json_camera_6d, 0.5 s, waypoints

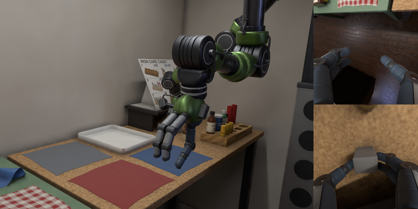R 113 92 1500, -6 98 19, -88 4 -48, 39, tips 0 -28 145, 12 28 147, -12 28 146. L 33 115 604, -38 90 -24, 50 41 76, 60, tips 0 39 145, 12 -38 146, -12 -38 146. Base. Camera 1226, 6 -98 -19
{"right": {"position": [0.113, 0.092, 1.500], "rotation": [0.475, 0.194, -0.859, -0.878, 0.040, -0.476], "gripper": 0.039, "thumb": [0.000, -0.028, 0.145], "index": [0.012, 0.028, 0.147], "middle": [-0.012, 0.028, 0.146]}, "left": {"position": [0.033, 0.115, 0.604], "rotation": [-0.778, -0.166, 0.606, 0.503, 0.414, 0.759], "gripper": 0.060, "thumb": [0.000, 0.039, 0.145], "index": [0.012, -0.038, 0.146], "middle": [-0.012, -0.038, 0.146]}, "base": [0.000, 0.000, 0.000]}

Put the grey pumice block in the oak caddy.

{"right": {"position": [0.135, 0.012, 1.484], "rotation": [0.475, 0.194, -0.859, -0.878, 0.040, -0.476], "gripper": 0.024, "thumb": [0.000, -0.016, 0.142], "index": [0.012, 0.017, 0.144], "middle": [-0.012, 0.017, 0.144]}, "left": {"position": [0.033, 0.115, 0.604], "rotation": [-0.778, -0.166, 0.606, 0.503, 0.413, 0.759], "gripper": 0.061, "thumb": [0.000, 0.040, 0.145], "index": [0.012, -0.038, 0.146], "middle": [-0.012, -0.038, 0.146]}, "base": [0.000, 0.000, 0.000]}
